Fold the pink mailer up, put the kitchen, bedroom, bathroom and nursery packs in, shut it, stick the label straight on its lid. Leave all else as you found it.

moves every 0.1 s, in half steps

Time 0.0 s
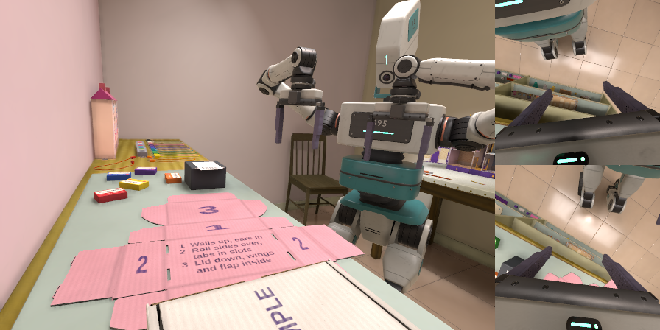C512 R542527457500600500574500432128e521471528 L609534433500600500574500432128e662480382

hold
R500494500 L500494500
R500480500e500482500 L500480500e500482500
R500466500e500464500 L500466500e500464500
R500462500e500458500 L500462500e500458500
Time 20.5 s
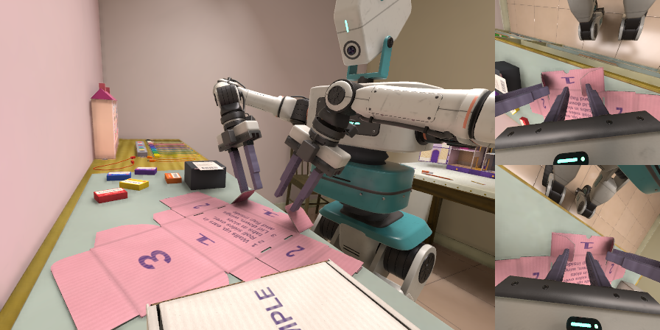C512 R506552413530591471566458437043e479484507 L527552393469591529566542438042e595502317

R447426506504500503500 L511426449497500495500
R424450495509500507500 L499452423493500491500
R403480474512500512500 L480480400488500486500
R391496456514500516500 L464496388486500484500e493482503
R386506449516500518500 L456506385484500484500
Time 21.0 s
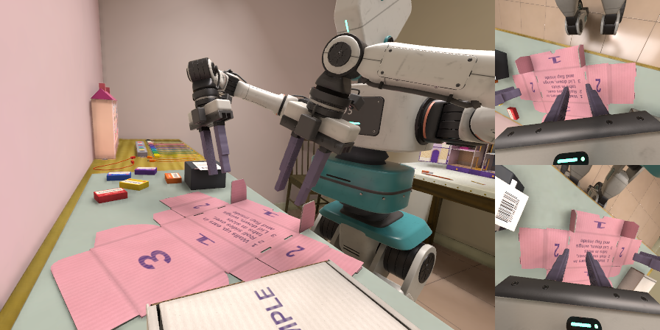C512 R482542408521596480569471434043e479479498 L522543369479596521570529435042e600495316

R384510449518500519500e501488395 L456508383482500483500
R388516449516500518500e507494394 L458514387482500483500
R397524455514500518500 L463522396484500486500
R424548469512500516500 L473546423486500488500
R450568483508500511500 L485566449487500492500
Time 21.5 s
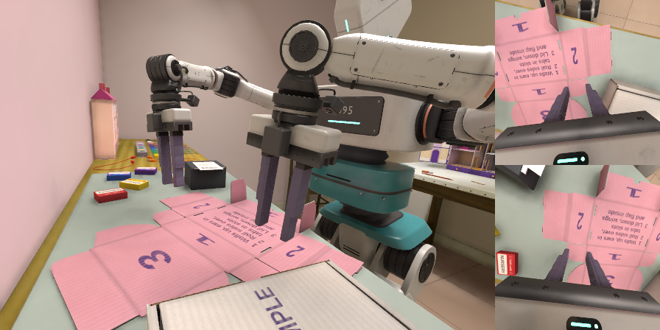C512 R457550397509599493572489432043e480480472 L513550343494599508572510431042e590494320

R473566494505500509500 L496564475
R488548500503500507500 L499548492496500499500
R498526502 L502526498
R500514500 L500512500498500500500
hold
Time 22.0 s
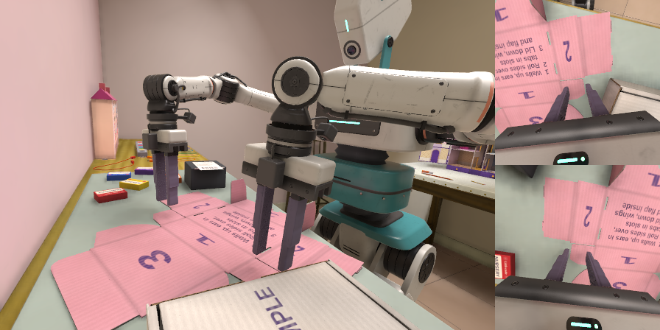C512 R454559397505600495573493432043e480485469 L513559341495600505572507431042e590498320

hold
hold
R498514500 L500516500
R498530500 L500530498
R498536500 L500536498
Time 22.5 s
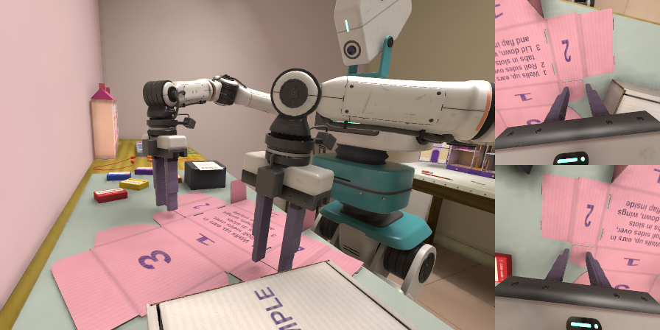C512 R454563397505600495573493432043e480486469 L513563341495600505572507431042e590499320

R500532500 L498532500
R503520496 L497520504
R505510495 L495510505
R507506493 L493506507
R511506492 L491504509
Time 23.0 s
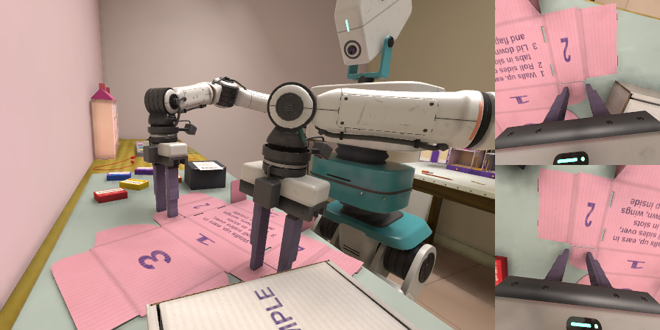C512 R454566396504600496572494431044e479488468 L513567341495600504572506431043e589501320

R509504491 L491504509
R509502493 L493502505
R507496495 L495494503
R507486495 L495484505
R507470493495500493500 L493470507505500507500
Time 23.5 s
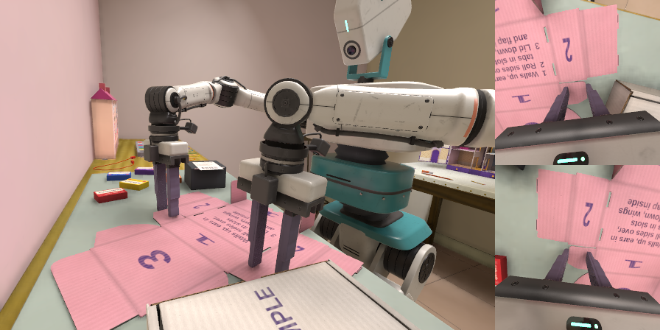C512 R455565396505600496573494431044e480488468 L512565342496600504572506431043e588501320

R510460489490500488500 L490462511510500512500
R516456484486500486500 L484456516514500514500
R523454479482500483500e498488516 L479452521518500519500
R533454470481500479500 L469452530519500521500
R540460463479498477500 L462460537521500521500
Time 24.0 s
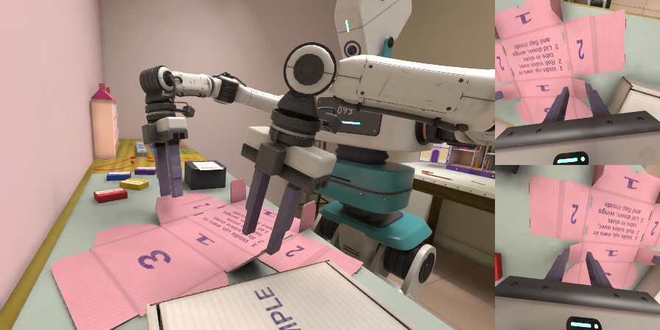C512 R459552391518597483570475433044e479485471 L508552346481597517571525434043e592499319

R546476458481498477500 L455474544519500521500
R549496457483500479500 L453494546518500519500
R549516457486500484500 L453514544514502514500
R542534462492500489500 L458532540511502508500e483518508
R533552470 L467550532506500503500
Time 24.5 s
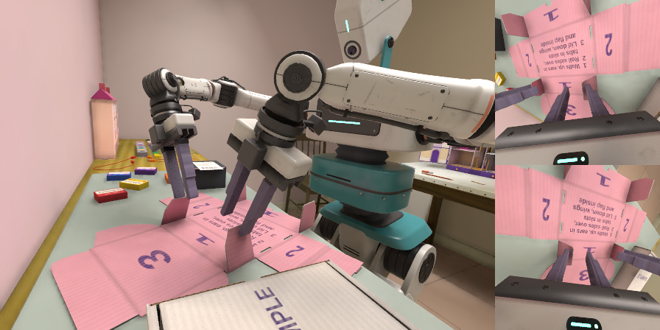C512 R471553381530591472566459437043e479489470 L496553357470591528566541437042e589502320

R528542472 L470542526
R521534483 L481536519
R514534488 L488536510
R507528493 L493528505
R503520496 L496518501
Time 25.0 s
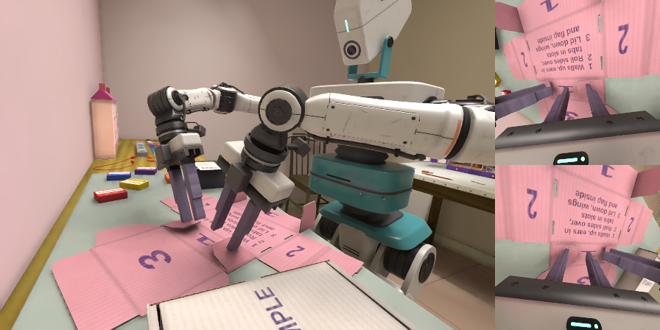C512 R475561377530591471566458437042e479493468 L493561360469591529566542438042e586506322

R500510500 L498510500
hold
L500504500
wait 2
R498488502 L500488500
R495468503 L502466498
R488438510 L509436491
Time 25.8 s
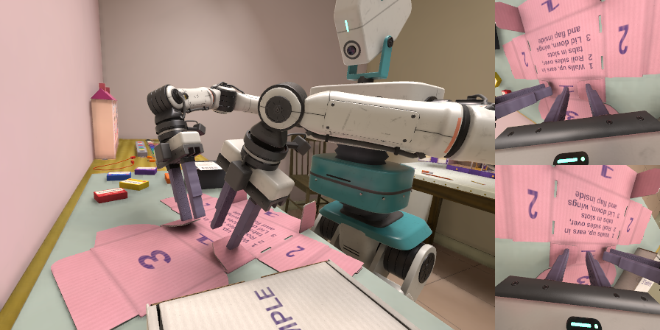C512 R474559377530591471566458437043e479492468 L493559360469591529566542438042e586505322

R483420520e502458512 L523420481
R474424543504500503500 L546426474497500495500
R466444568507498507500 L569444470493500491500
R463472592510498512500 L593472471490500488500
R464492606516500516500 L609492473486500484500
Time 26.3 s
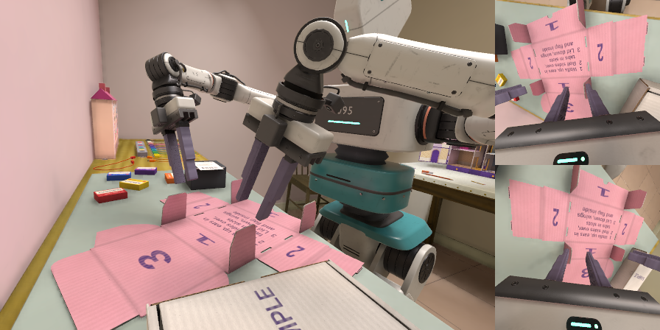C512 R467543392526593475568464436043e478483478 L508543353474593524568536436042e596497317

R467502614518500517500 L617504474484502482500
R469508615518500517500e503478577 L617508476483502479500
R470518609518500517500 L612518478483500479500
R474526595516500516500 L598528480484500482500e551494493
R480548570514500512500 L571550484490500484500
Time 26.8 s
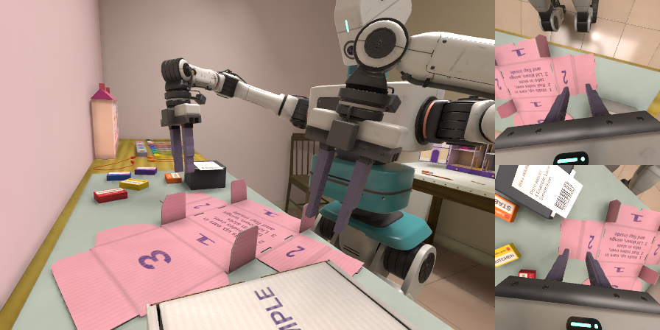C512 R459546421510599490572486432043e479479499 L537546347489599509572514432042e613495314

R486564542511500508500 L544566488492500489500
R491562519507500505500 L521562493495500493500
R495542505 L507542497499500496500
R498522502 L500522498
R500510500 L500510500
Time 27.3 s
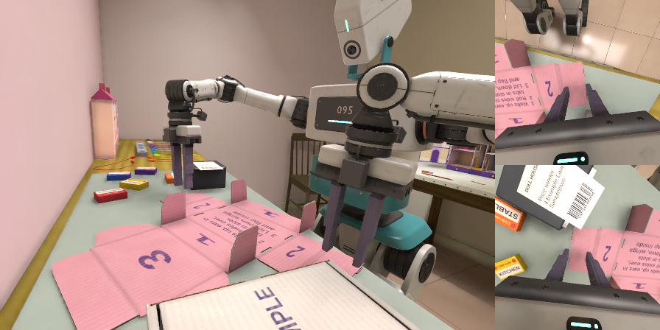C512 R456559427505600495572493431043e478483501 L543559345495600505573507432042e616499313

R500504500 L500504500
hold
hold
hold
R502514500 L500514498
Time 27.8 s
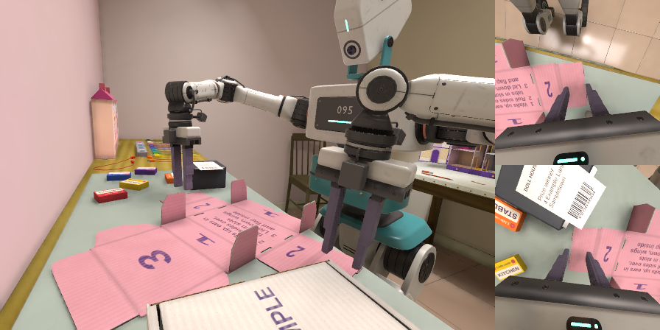C512 R456559427505600495572493431043e478483501 L543560345495600505573507432042e616499313

R502530500 L500530498
R500536498 L500536498
R500532498 L500532500
R502520498 L498520502
R505510497 L495508505
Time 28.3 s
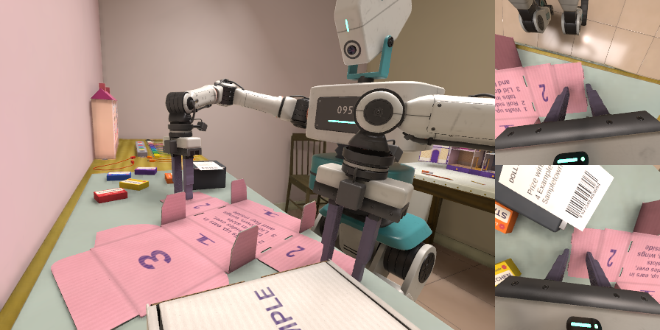C512 R457566427505600495572493431043e477486500 L543567345495600505573507432043e616502313

R507506493500500500500 L493506507
R509506491 L490504511500502500500
R509504491
R507502493 L493502505
R507496495e502492500 L495494503
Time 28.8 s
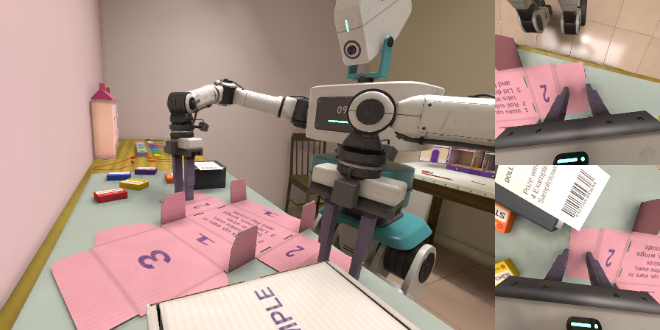C512 R457567426504600496572494431044e477486500 L542567346496600504572505431043e614502313

R507486495 L495484505
R507472493495500493500 L493472507507500507500
R510462489490500488500 L490462511510500512500
R516456484484500486500 L484456516514500516500
R524454477482498483500 L477454521516500518500
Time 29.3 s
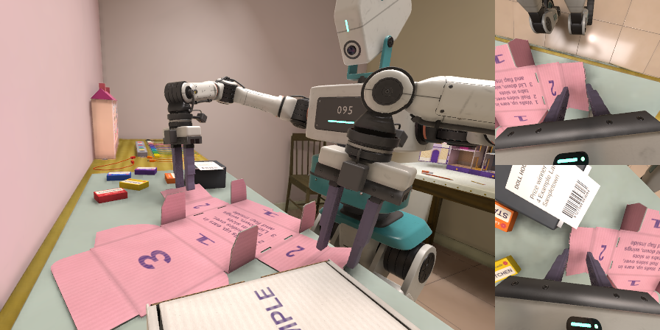C512 R459558425511599489571485432045e478484502 L541558347489599510572515432044e617501313

R533454470482498481500 L467454530518500519500e514488500
R540460463483500479500 L460458537519500519500
R544474458484500482500 L456474540518502519500
R542492460488498484500 L458490540514502514500
R537504465492498489500 L463502535511500510500
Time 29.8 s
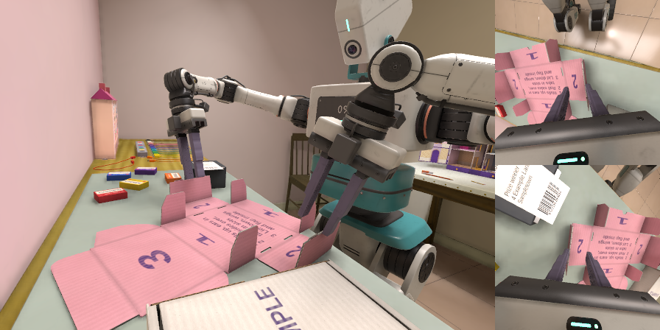C512 R468548416523595478569468435042e478484502 L532549355476594523568533435042e617499313

R526512475493500493500 L472510524
R502512498498500498500 L495512503502500500500
R477512521504500503500e503496508 L521510479497500495500
R458516538507500505500 L542514460493500493500
R451522547509500507500 L549520453493500491500
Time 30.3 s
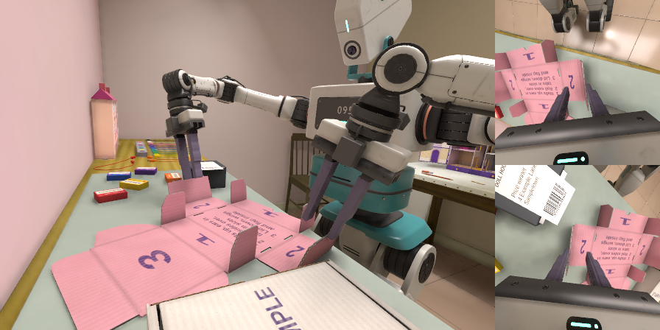C512 R464550420522596480569470434043e478484503 L536550352479596520569530434042e619499313

R456534542507500507500 L544532458493500493500
R465540531505500507500 L535540469493500495500
R479532519503500505500 L521532481497500495500
R490516511 L507516491498500498500
R495504503
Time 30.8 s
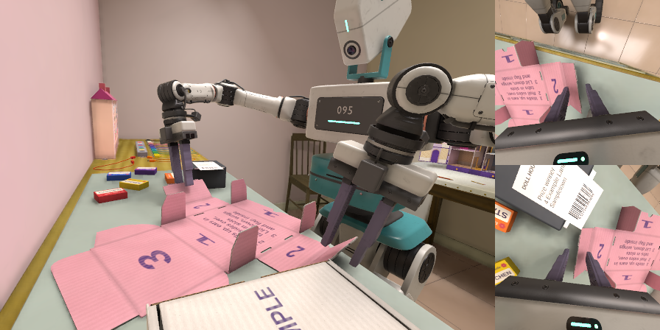C512 R458557426518597483570475433043e478487505 L542557346482597517570524433042e626502313

hold
L500500500
hold
R502500498502500502500 L500500502
R512506490505500505500 L488506510497500495500
R524508477509500509500e499496490 L475508523490500488500e436488499
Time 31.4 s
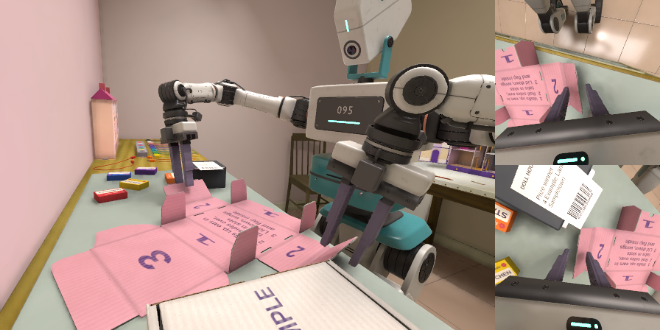C512 R459558425516598485571478433043e478486504 L542558346483597516570523433042e624502313

R535492465523500524500e502458444 L463492535477500475500e376470508
R540474459533500535500e509434410 L458472538466500467500
R528476472523500525500e510452433 L472476526475500476500
R509492491507500509500e505482477
Re500500498
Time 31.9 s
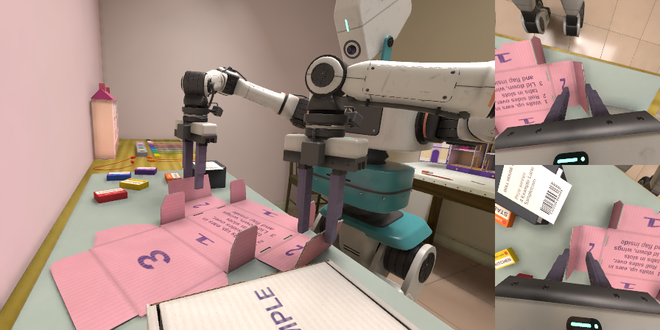C512 R466554418497600502572504431043e479477490 L534554354503600497572496431042e597494317

hold
hold
R500500500500500500460 L498500500500500500460
R500500500500500500460 L498500500500500500460
R500500500500500500460 L500502500500500500460
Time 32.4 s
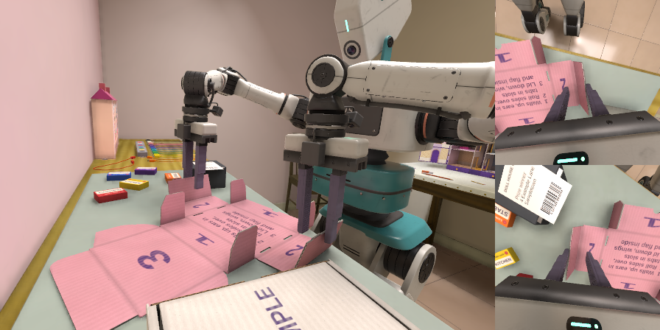C512 R466554418497600502572504431033e479477491 L534554353503600497572496431037e597495317

R502502500500500500467 L500502500500500500463
hold
L500500500
hold
R500500500
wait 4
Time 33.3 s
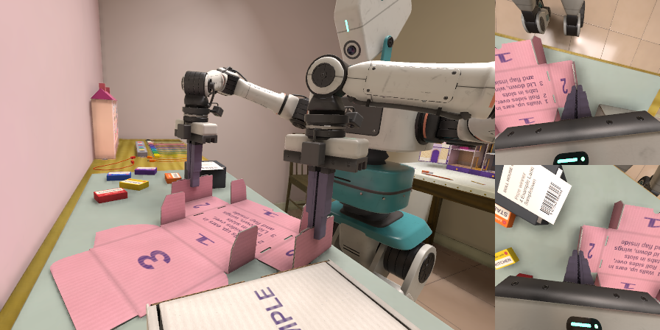C512 R466554418497600502572504431002e479477491 L534554353502600497572496431002e597495317

R500494500 L500494500
R502484498 L500484502
R508472501500502498500 L497472504
R516464502 L495464507500502500500
R527456496500504500500 L490456517500504500500
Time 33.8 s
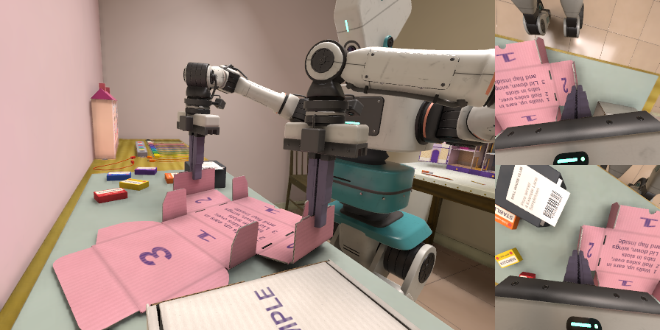C512 R468548419497600503571504430002e480475491 L534548354504600497572495430002e596492318

R534452489 L482452524502504502500
R536454477 L473454531
R535460469 L467462534e467464521
R533470466498500498500 L467470534e468456524
R533480468 L469478532e471470522
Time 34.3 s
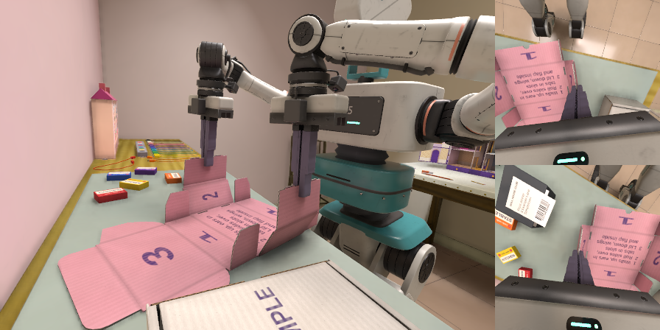C512 R477538412497600503570504429002e482469486 L527538362503600497571496429002e587484323

R526488475 L474488525e475486517
R514496486 L484496514
R495502503 L503502496
R481510519 L521510481
R469522532 L533522468
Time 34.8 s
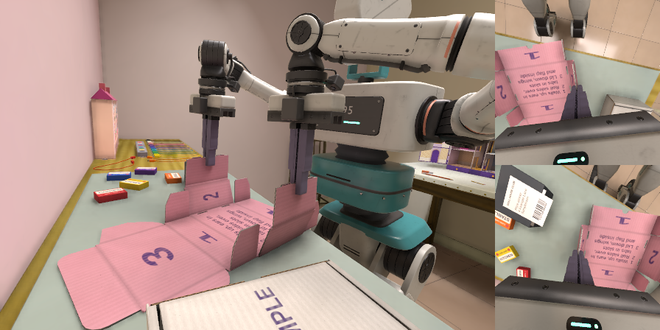C512 R476538413497600502571503429002e482469485 L527538362502600498571497429002e586483324

R465532535e493514531 L536530463
R469532530 L529530470
R481524519 L519526481
R490514511 L509516491
R495506505 L505506497498500498500
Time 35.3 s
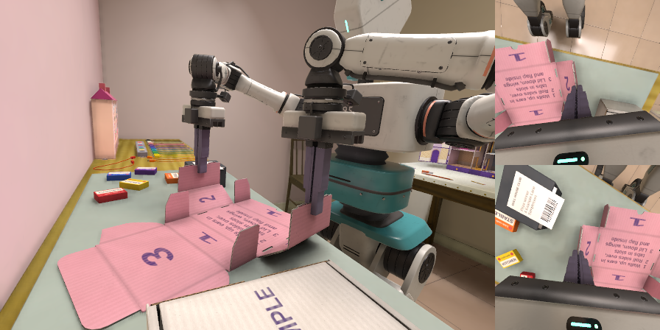C512 R471544418498600502571503429002e481472492 L532545356502600498571497429002e595487319

L502502498
hold
hold
hold
R500500500502500500540 L500498500500500500540
hold
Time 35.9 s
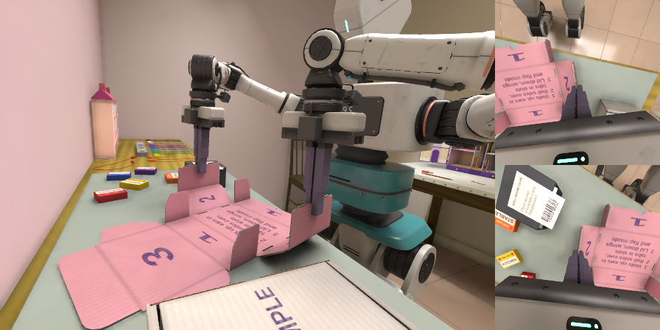C512 R471545418498600502571503429002e481472491 L533545356503600498571497429002e595487319

hold
hold
L500500500
hold
hold
